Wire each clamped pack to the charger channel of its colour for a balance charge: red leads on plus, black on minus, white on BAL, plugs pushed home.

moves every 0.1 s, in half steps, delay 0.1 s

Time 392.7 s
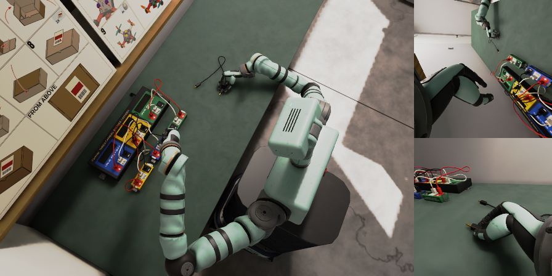C568 R545832447462561430412500547002t513528605i513550606m506536559e649829444 L484762356444577530453500412010t512476604i512444606m506463562e503754256

R504502502472500515500
R502500500484500510500
hold
hold
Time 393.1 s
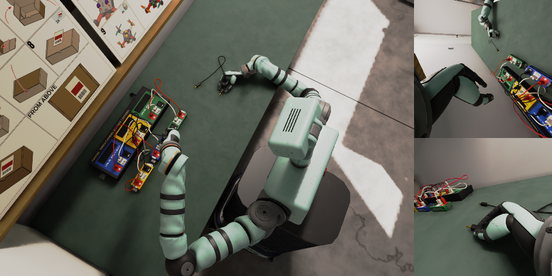C568 R545832447459548423412500547002t513528605i513550606m506536559e649832441 L484762356444577530453500412010t512476604i512444606m506463562e503754256

R502498498500500500500
hold
Rt500506498i501494498
Rt501512496i502488496m500500499
Rt501517493i503483493m500500497
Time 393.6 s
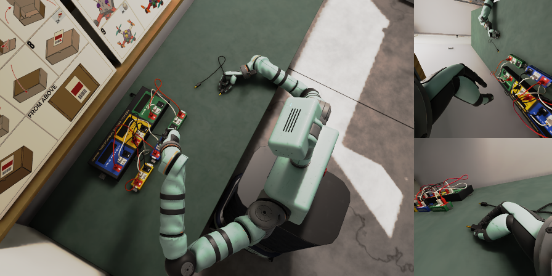C568 R546832447459548423412500547001t513529604i513549605m506536559e649832441 L484762356444577530453500412010t512476604i512444606m506463562e503754256

hold
Rt501517494i503483493m500500497
Rm500500497
hold
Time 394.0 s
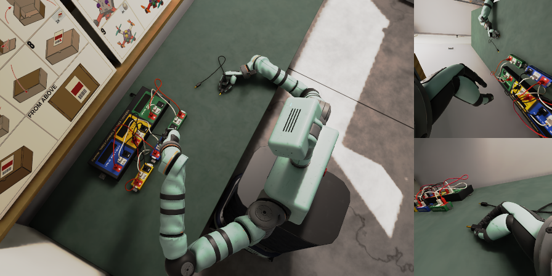C568 R546832447459548423412500547000t513530604i513549605m506536556e649832441 L484762356444577530453500412010t512476604i512444606m506463562e503754256

L500504498500506500500
Rm500501498 L500516498500514500500
L498530500500524500500
L496540500500532500500
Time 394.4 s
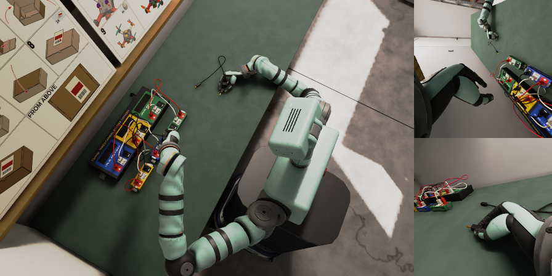C568 R546832447459548423412500547000t513530604i513549605m506537553e649832441 L484765356446577534447500415010t512476604i512444606m506463562e503757256

L494544498502534500500
L496544498502536500500
L496542500500534502500
L496536500500530502500
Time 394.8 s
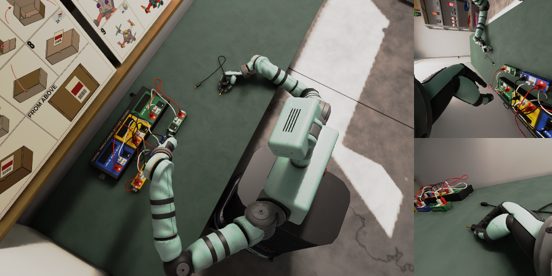C568 R545832447459548423412500547001t513530604i513549605m506538553e649832441 L483775356457577548426501433010t512476604i512444606m506463562e501766256

L498528500500524500500
L500522500500518500500
L500514498500512500500
hold
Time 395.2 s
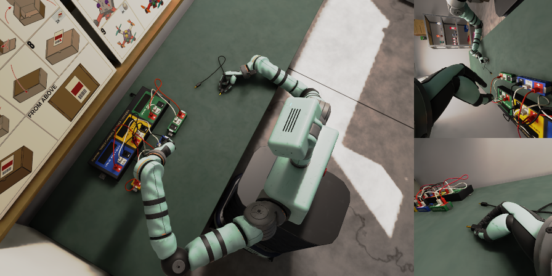C568 R546832447459548423412500547001t513530604i513549605m506538553e649832441 L482782357466576555416501446010t512476604i512444606m506463562e499771258

hold
hold
L502496500
R500494498
R500476498
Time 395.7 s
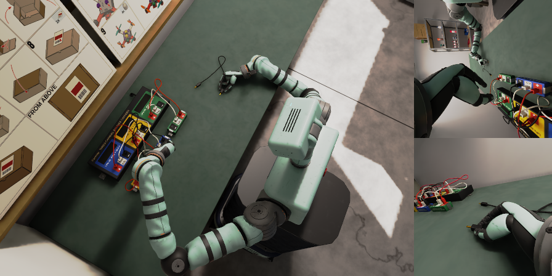C568 R546832447459548423412500547001t513530604i513549605m506538553e649832441 L482782357466576555415500447010t512476604i512444606m506463562e499771258

R502456496502498500500
R502440488508496496500
R500430482516492490500e493454548
R499434474524490489500
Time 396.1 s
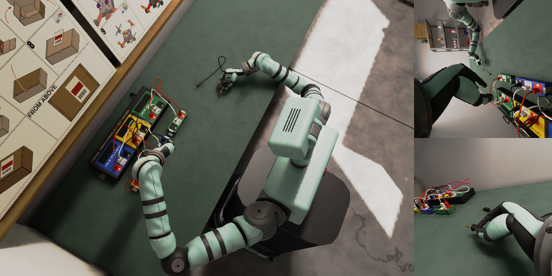C568 R546824446461551424411500546001t513530604i513549605m506538553e649828445 L482782357466576555415500447010t512476604i512444606m506463562e499771258

R495446466530488487500
R491456458530486487500
R487466456530486489500
R483472456532486489500
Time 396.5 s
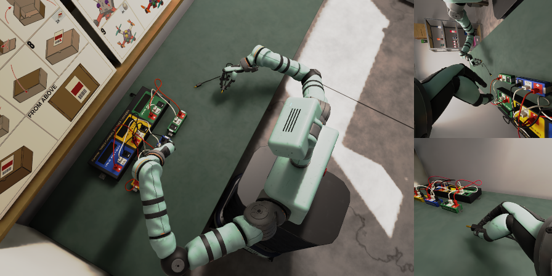C568 R544812438475572435407500536001t513530604i513549605m506538553e643811459 L482782357466576555415500447010t512476604i512444606m506463562e499771258

R481476454532486489500e441448535
R479480451532486491500e433456528
R475482449532486491500e425456524
R473484449532486493500e416458516
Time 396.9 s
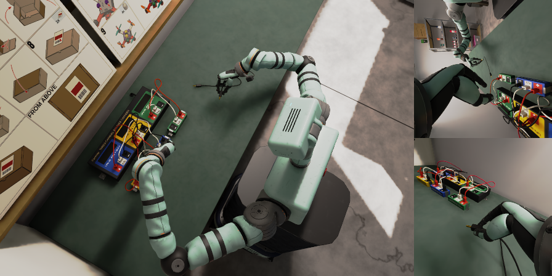C568 R540809428488588454404500526001t513530604i513549605m506538553e629799466 L482782357466577555415500447010t512476604i512444606m506463562e499771258

R471486449534486493500e410466508
R469488449534486495500
R465490449532488495500
R461492451532488495500
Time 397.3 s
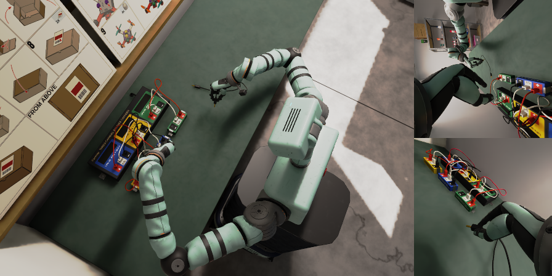C568 R533807418497597478401500516001t513530604i513549605m506538553e608792467 L482782357466576555415500447010t512476604i512444606m506463562e499770258

R461492451534486497500
R459494453534486499500
R457496455534486499500
R457498457534486499500e413488456
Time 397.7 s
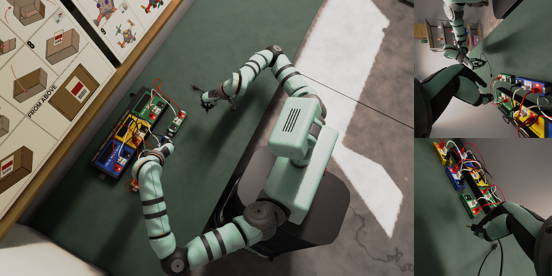C568 R523807408500600504400500506001t513530604i513549605m506538553e587785460 L482782357466577555415500447010t512476604i512444606m506463562e499770258

R455498459534486501500e421494452
R451500463534486503500
R451502465534486503500
R451504469534486503500
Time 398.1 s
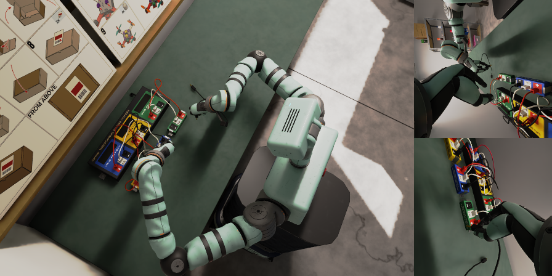C568 R512807400499595531400500495001t513530604i513549605m506538553e571783449 L482782357466576555415500447010t512476604i512444606m506463562e499770258

R449506473532486505500
R446510479532486505500
R446514485532488505500
R452516491530488507500
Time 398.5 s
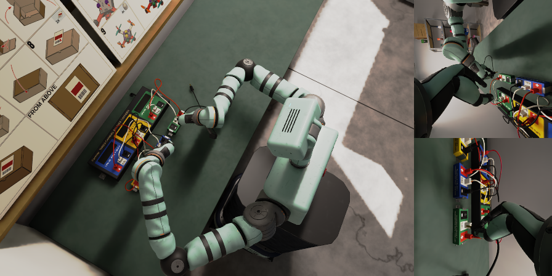C568 R499809395493584554401501485001t513530604i513549605m506538553e561783438 L482782357466576555415501447010t512476604i512444606m506463562e499770258

R462520497524490507500
R472526501514494504500
R482528504
R492518504
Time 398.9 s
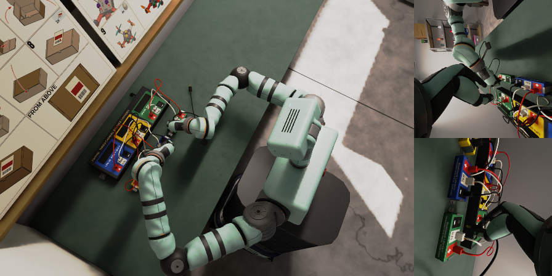C568 R490814395487574566402501480001t513530604i513549605m506538553e559787433 L482782357466576555415501447010t512476604i512444606m506463562e499770258

R500504502
hold
hold
hold
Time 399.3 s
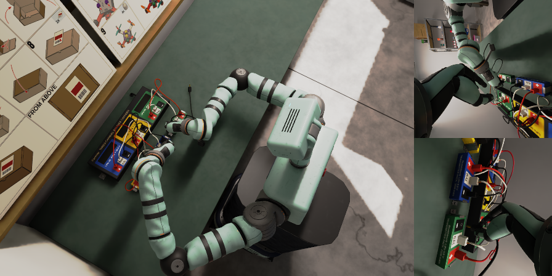C568 R489816395486574565402500479001t513530604i513549605m506538553e559787433 L482782357466576555415501447010t512476604i512444606m506463562e499770258

hold
hold
R504498502
hold
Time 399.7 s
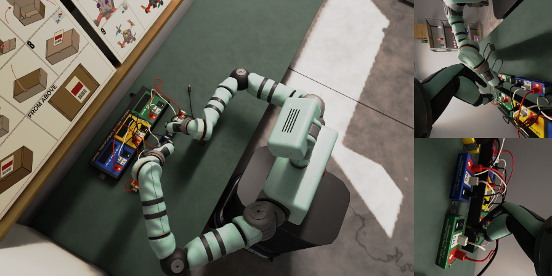C568 R489816395486575565402500479001t513530604i513549605m506538553e559787433 L482782357466576555415501447010t512476604i512444606m506463562e499770258

hold
hold
hold
hold
